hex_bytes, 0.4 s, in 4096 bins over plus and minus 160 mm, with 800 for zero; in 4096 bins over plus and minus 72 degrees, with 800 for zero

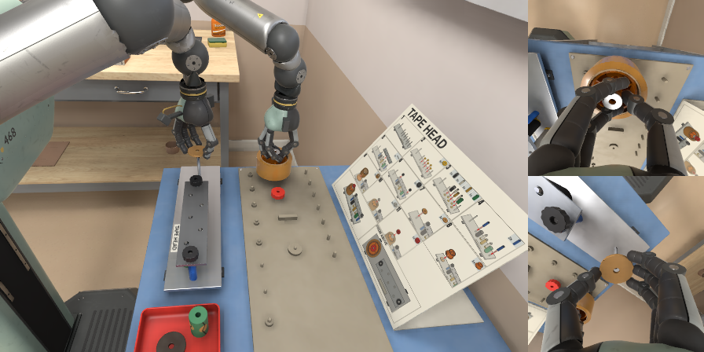R -138 470 678, 1 100 0, -78 0 62, 44, tips 0 -30 144, 23 24 146, 0 31 146, -23 22 146. L 69 504 723, -5 100 -1, 99 5 12, 20, tips 0 16 145, 23 8 142, 0 -22 147, -23 7 143. Base. Camera 583, 4 63 78, 100 -7 0

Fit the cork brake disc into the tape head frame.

8047FD846801804800C49800800800800800800800800800800800800800800800800800800F51800800800800800800800800800800800800800800800
